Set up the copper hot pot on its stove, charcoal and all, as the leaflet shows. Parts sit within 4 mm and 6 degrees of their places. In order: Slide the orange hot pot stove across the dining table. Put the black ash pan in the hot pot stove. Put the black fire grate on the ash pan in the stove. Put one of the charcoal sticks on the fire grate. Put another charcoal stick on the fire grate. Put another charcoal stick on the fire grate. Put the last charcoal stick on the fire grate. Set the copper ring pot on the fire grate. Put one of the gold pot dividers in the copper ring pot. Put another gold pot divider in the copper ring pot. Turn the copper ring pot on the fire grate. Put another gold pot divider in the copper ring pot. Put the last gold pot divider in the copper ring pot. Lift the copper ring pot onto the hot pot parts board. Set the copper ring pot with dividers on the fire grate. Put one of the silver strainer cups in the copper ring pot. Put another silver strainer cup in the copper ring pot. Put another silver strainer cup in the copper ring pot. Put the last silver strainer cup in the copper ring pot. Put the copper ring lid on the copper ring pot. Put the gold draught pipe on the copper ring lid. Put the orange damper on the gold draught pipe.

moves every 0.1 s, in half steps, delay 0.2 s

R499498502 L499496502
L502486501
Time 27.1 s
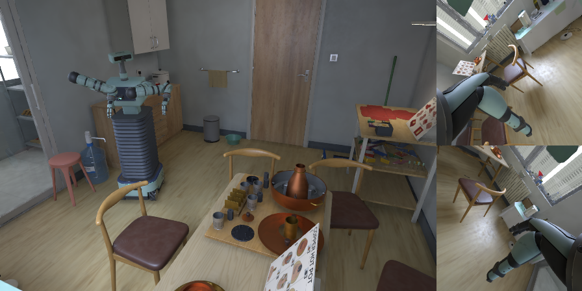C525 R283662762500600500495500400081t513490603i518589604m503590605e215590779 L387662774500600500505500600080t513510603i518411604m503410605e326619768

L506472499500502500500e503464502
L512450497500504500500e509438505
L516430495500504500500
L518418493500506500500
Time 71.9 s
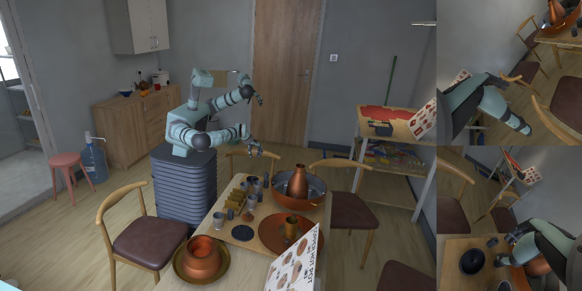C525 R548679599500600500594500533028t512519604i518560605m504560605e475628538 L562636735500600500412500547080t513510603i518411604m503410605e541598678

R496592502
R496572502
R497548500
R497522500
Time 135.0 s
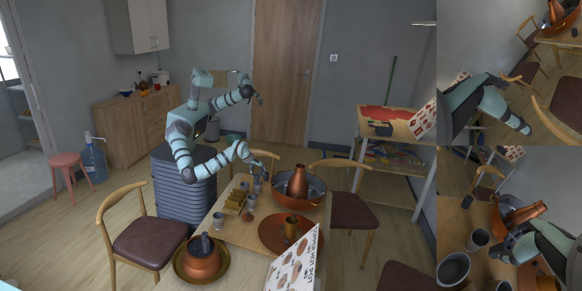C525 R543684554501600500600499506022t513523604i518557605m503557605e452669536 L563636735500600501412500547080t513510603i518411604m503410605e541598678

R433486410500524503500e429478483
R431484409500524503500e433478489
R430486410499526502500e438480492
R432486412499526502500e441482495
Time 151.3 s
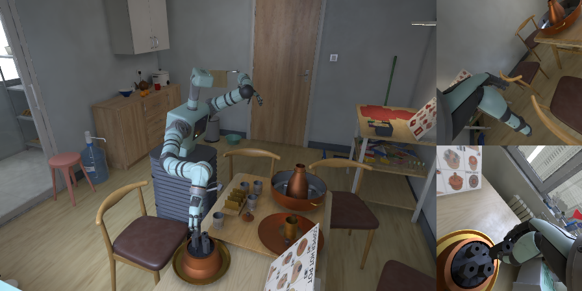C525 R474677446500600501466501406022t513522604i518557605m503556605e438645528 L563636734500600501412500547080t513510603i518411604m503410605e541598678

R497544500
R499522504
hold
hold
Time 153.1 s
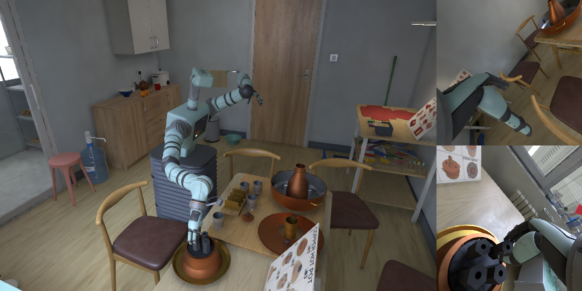C525 R474689446499600501465501406022t512522604i518556605m504556606e438651529 L562636735500600501412500547080t513510603i518411604m503410605e541598678

R498518503
R498512503
hold
hold
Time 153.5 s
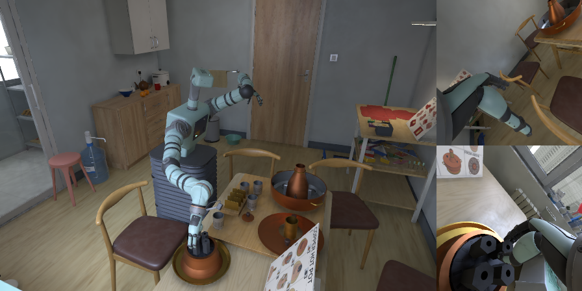C525 R473693446499600501465501406022t512522604i517556605m504556606e438653529 L562636735500600501412500547080t513510603i518411604m503410605e541598678

hold
Rt502510498i500495499m500496499
Rt501503500i500498500m500498500
Rt500499500i500501500m500501500
Rt500499500i500501500m500501500
Rt500498500i500502500m500502500
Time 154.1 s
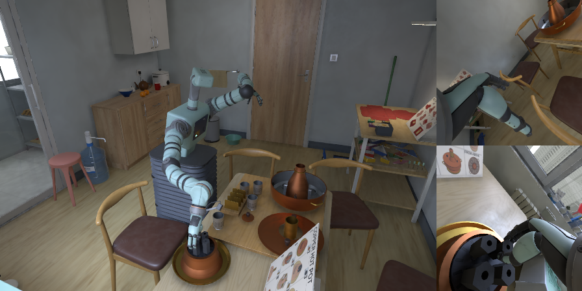C525 R473693446499600501465501406024t512520605i518557605m504557606e438653529 L562636735500600501412500547080t513510603i518411604m503410605e541598678

Rt500498500i500502500m500503500
Rt500495500i500506500m500507500
Rt500495500m500506499
Rt501496500
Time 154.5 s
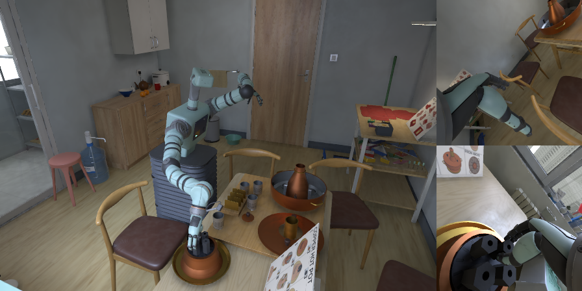C525 R474693446499600501465501406030t512518605i518560605m504561606e438653529 L562636734500600501412500547080t513510603i518411604m503410605e541598678

Rm499502499
Ri500501500
Rm499500500
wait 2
R499492504
R499480504
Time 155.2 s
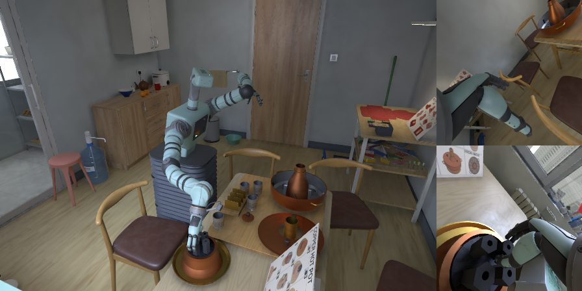C525 R474693446499600501465501406038t513514605i518564605m503565605e438653529 L562636735500600501412500547080t513510603i518411604m503410605e541598678

R498468503
R498464503
R499468504
R500478503
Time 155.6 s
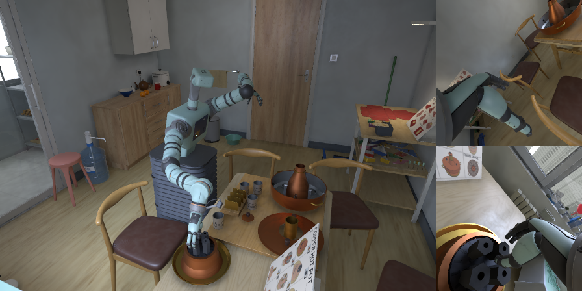C525 R473688446499600501465501406038t513514605i518564605m503565605e438651529 L562636735500600501412500547080t513510603i518411604m503410605e541598678

hold
hold
hold
R499478507t500495500i500506500m500505500
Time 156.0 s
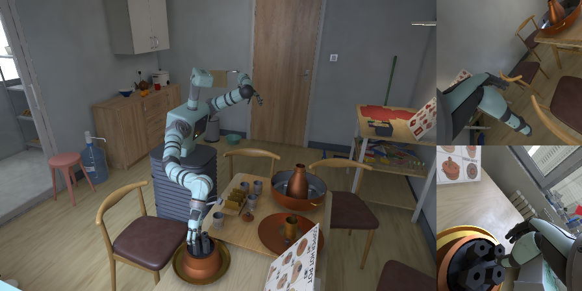C525 R474686446499600501465501406038t513514605i518564605m503565605e438650528 L562636735500600501412500547080t513510603i518411604m503410605e541598678

R506460512t500489500i500511500m500511500
R525458527500496497500t500484500i500516500m500516500
R543462543498490493500t500486500i500513500m500513500
R560470557496484492500
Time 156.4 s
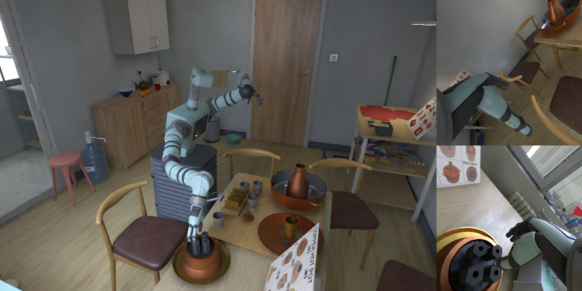C525 R476680448500600501466501406058t513504605i518575605m503575605e438648528 L562636735500600501412500547080t513510603i518411604m503410605e541598678

R573476566497482490500
R578480573499482489500
R579482574500482487500
R580482573500482487500e516510502
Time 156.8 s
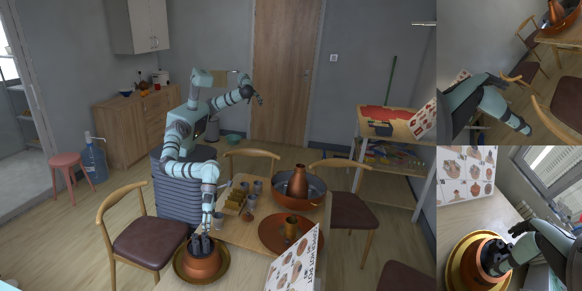C525 R494675463508600498480500402074t513496605i518583605m503582605e435651529 L562636735500600501412500547080t513510603i518411604m503410605e541598678

R580482573500480487500
R578482573501480488500
R578482573501482488500
R580482573500482487500
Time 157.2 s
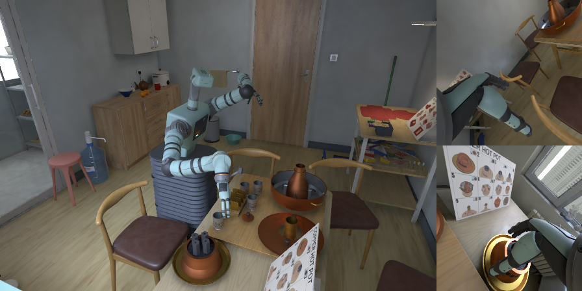C525 R512671479517599499494500400074t513496605i518583605m503582605e439653529 L562636735500600501412500547080t513510603i518411604m503410605e541598678

R580480573500482487500
R579482571501482488500
R577482570501482488500
R577480570503480487500
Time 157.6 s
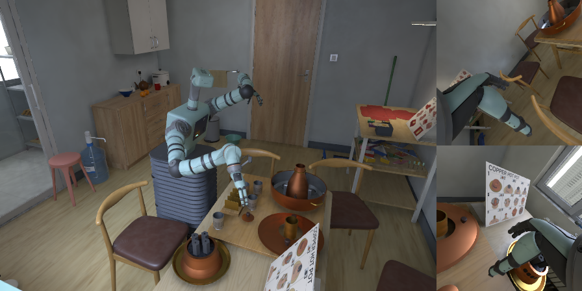C525 R530668494525597502507500400074t513496605i518583605m503582605e448656531 L562636735500600501412500547080t513510603i518411604m503410605e541598678

R577482570503480487500
R577482570501482488500
R577482570501482488500
R577482570503482487500
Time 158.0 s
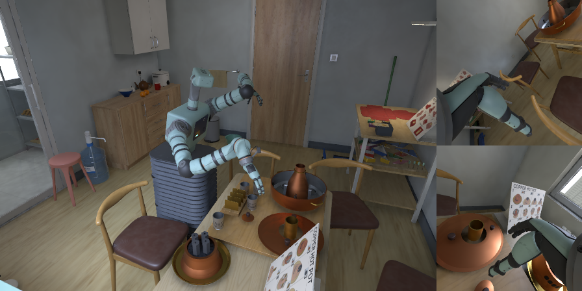C525 R548665509533594507521500402074t513496605i518583605m503582605e460658534 L562636735500600501412500547080t513510603i518411604m503410605e541598678

R577482570504482488500
R576482569504482488500
R576482569504482488500
R577482570504482488500
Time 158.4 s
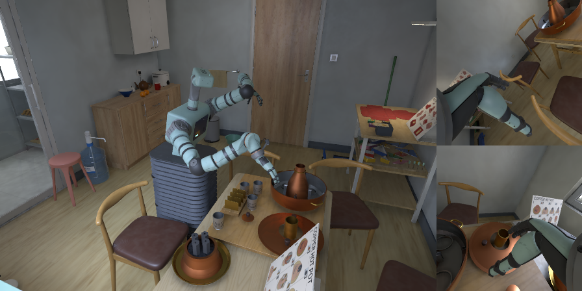C525 R564662523538591514533501406074t513496605i518583605m503582605e473658540 L563636735500600501412500547080t513510603i518411604m503410605e541598678

R576482569504482488500
R576484569504482488500
R577484567504482488500
R577482567506482489500
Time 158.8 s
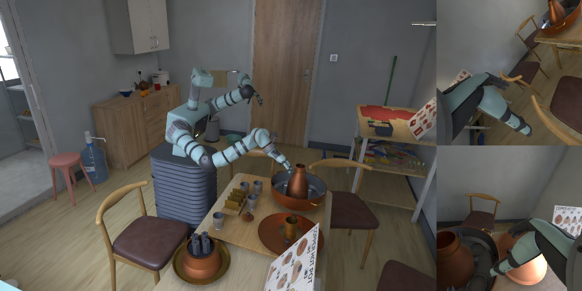C525 R581659538543588523546501411074t513496605i518583605m503582605e485655548 L563636735500600501412500547080t513510603i518411604m503410605e541598678

R574484565507482488500
R561496555506484489500
R547510541503488492500
R527522524502494494500
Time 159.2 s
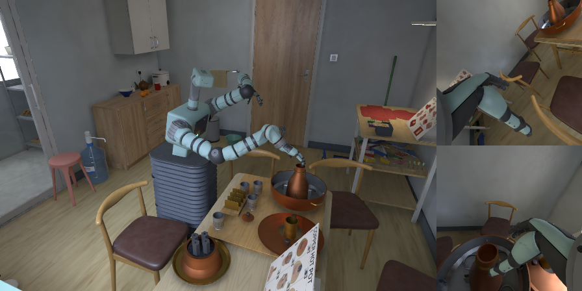C525 R598657552545583532558501418074t513496605i518583605m503582605e496651558 L563636735500600501412500547080t513510603i518411604m503410605e541598678

R510526510
R499516502
R496504499
hold
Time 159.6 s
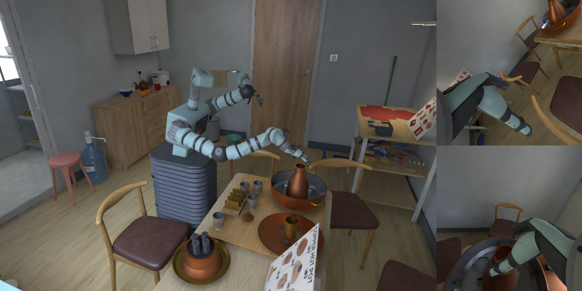C525 R602661556546582535560500420074t513496605i518583605m503582605e498652561 L563636735500600501412500547080t513510603i518411604m503410605e541598678

hold
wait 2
R494498498
hold
hold
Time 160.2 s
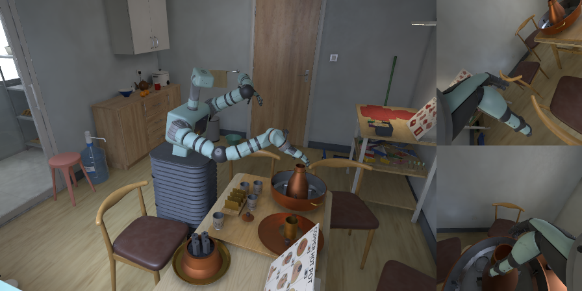C525 R602662555546582534560500420074t513496605i518583605m503582605e497653561 L563636735500600500412500547080t513510603i518411604m503410605e541598678

hold
R498510499
R498522499
R497532500
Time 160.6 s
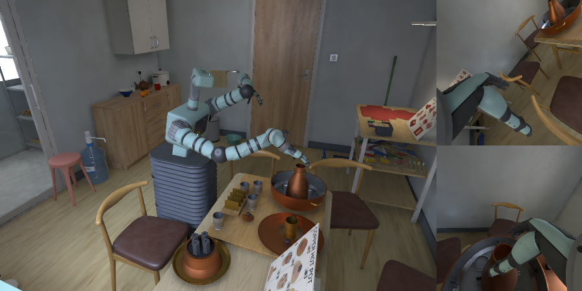C525 R602663555546582534560500420074t513496605i518583605m503582605e497653561 L563636735500600500412500547080t513510603i518411604m503410605e541598678

R497538500
R497540500
R496538499
R497530500
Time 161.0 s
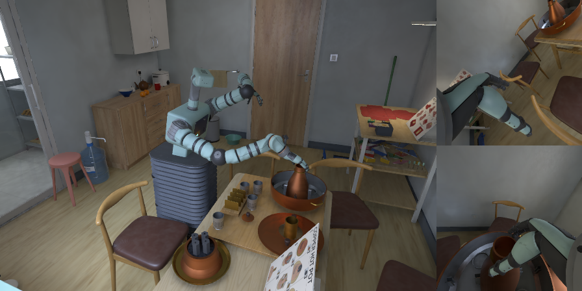C525 R602673555546582534560500420074t513496605i518583605m503582605e496658561 L563636735500600501412500547080t513510603i518411604m503410605e541598678

R497520500
R496510502
R496502502
hold
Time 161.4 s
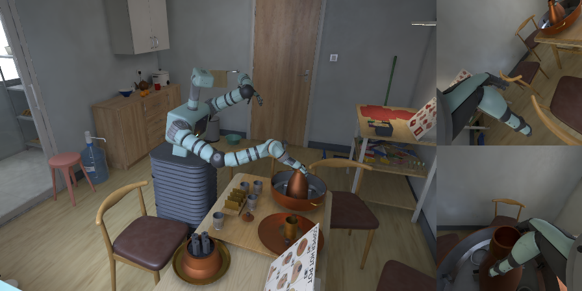C525 R602677555546582534560500420074t513496605i518583605m503582605e495660561 L563636735500600501412500547080t513510603i518411604m503410605e541598678

hold
Rt500502500i500497500m500497500
Rt500507500i500491500m500492500
Rt500511500i500488500m500488500
Rt500510500i500488500m500488500
Rt500509499i500488500m500488500
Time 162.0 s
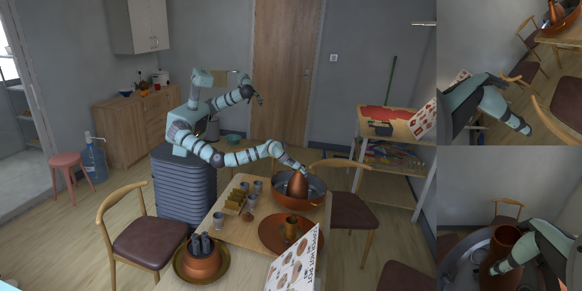C525 R602677555546582534560500420060t513502605i518574605m503575605e495660561 L563636735500600501412500547080t513510603i518411604m503410605e541598678

Rt500509500i500499500m500501500
Rt500513499i500492499m500496499
Rt502529495i499482497m501490498
Rt503541488i499472493m501483496
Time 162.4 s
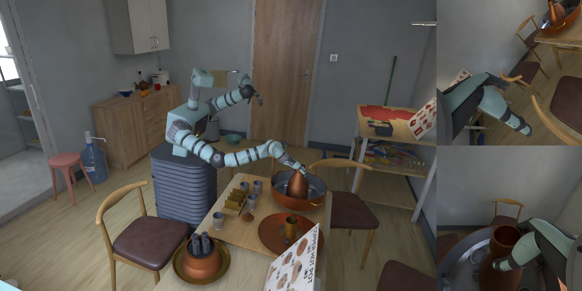C525 R602677555546582534560500420052t513507605i518570605m503572606e495660561 L563636735500600501412500547080t513510603i518411604m503410605e541598678

hold
Rt503542486i499470492m500481496
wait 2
R496490502
R494486501
R493478499
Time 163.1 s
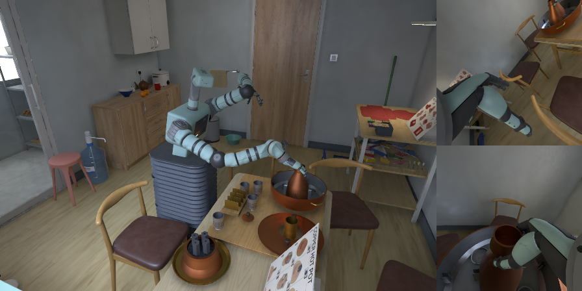C525 R602677555546582535560500420048t513509605i517568605m503571605e495660561 L563636735500600501412500547080t513510603i518411604m503410605e541598678

R491470498
R485458493
R479450488498504499500
R469438484500506500500e493478482
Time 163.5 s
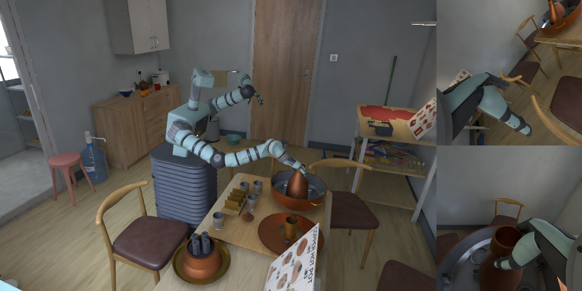C525 R602674554546582535560500420048t511508605i517567605m502570605e494659560 L563636734500600501412499547080t513510603i518411604m503410605e541597678

R463436479500506500500e489480479
R455444470500508500500e482488474
R447450461500512500500e475494470
R440450456500512500500e470494467
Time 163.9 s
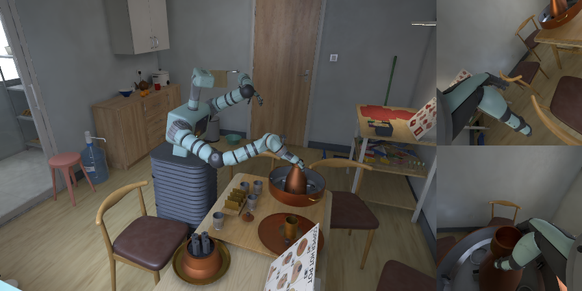C525 R595664549548582532555500417048t511508605i517567605m502570605e491657554 L563636735500600501412500547080t513510603i518411604m503410605e541597678

R434450451500514500500e466494466
R428456446500516500500e460496467
R422460444500516500500e454496464
R419464442500516500500e451496465
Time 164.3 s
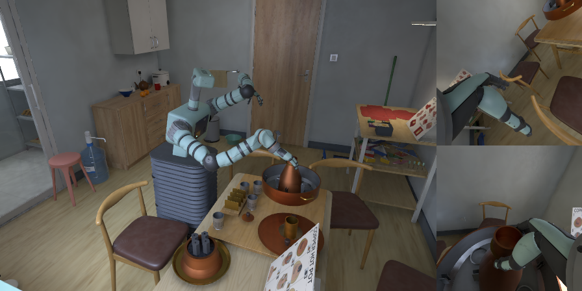C525 R584657539551582527547500412048t511508604i517567605m502570605e482657546 L563636734500600501412500547080t513510603i518411604m503410605e541597678

R418466439500518500500e450496466
R418468439499518502500e449494468
R418470439500518503500e448492470
R418470439502518501500t507543486i500473493e448490472
